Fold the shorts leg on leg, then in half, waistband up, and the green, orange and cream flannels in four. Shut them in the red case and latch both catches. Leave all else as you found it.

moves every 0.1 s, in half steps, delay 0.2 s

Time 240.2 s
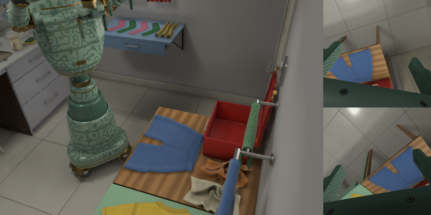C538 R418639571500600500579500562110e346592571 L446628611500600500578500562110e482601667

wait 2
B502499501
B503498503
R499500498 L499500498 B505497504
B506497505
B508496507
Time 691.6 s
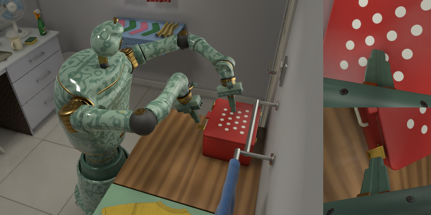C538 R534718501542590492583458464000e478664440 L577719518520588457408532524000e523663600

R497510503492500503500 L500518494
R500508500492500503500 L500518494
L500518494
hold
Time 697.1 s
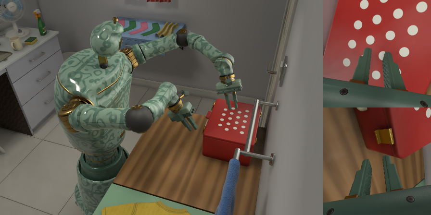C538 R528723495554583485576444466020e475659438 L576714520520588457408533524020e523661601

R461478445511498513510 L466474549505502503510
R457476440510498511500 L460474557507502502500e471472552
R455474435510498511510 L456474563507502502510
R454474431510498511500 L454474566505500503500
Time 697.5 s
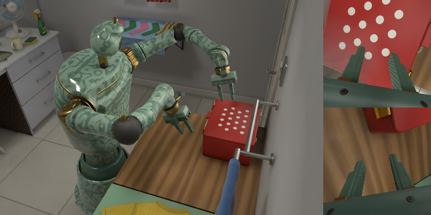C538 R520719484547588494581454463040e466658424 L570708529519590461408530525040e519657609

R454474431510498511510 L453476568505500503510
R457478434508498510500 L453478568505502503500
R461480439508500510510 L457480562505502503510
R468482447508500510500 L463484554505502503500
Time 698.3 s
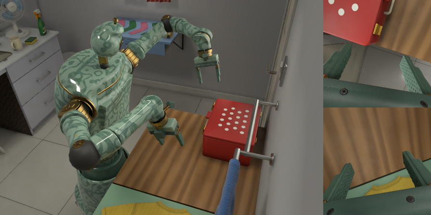C538 R503710457534594508587472461080e436661401 L552699555517593467408527528080e504655634

hold
R498500501500500500500
hold
hold
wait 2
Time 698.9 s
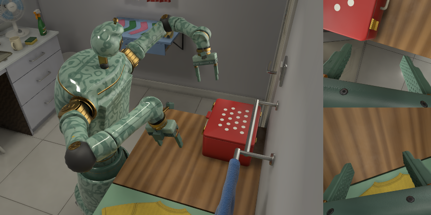C538 R502709456531594509588474460080e433662400 L551699557516594468408525530080e503655635

R496500501
hold
R498498501
hold
hold
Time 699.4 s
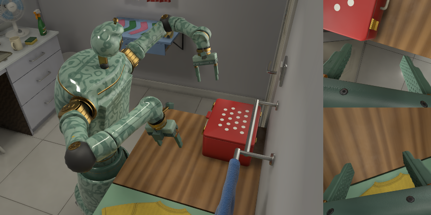C538 R502709456531595509588474460080e433662400 L551699557516594468408525530080e503655635

hold
hold
hold
hold
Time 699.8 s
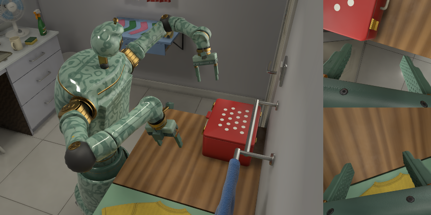C538 R502709456531595509588474460080e433662400 L551699557516594468408525530080e503655635

hold
hold
hold
hold
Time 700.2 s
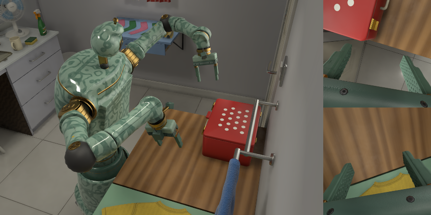C538 R502709456531595509588474460080e433662400 L551699557516594468408525530080e503655635

done
